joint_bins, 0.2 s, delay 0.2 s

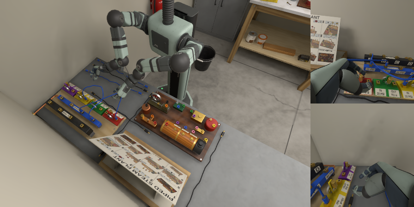R joints 129 -10 26 108 71 6 126, 568 -229 150, 78 -11 -62, -13 -99 1, 14, tips 13 21 105, 13 58 105, 5 36 62, -9 34 55. L joints 122 22 57 116 43 39 49, 571 10 185, 40 -69 -60, -84 -54 6, 14, tips 13 -21 104, 13 -58 105, 5 -36 62, -9 -34 56. Torso joints 737. Base. Camera 785 601 994, -35 -38 -86, -68 73 -5

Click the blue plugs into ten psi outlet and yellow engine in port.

128 128 128 127 128 128 127 43 128 128 128 128 128 128 128 128 128 128 128 128 127 128 128 126 126 128 126 42 128 128 128 128 128 128 128 128 128 128 128 128 128 128 128 128
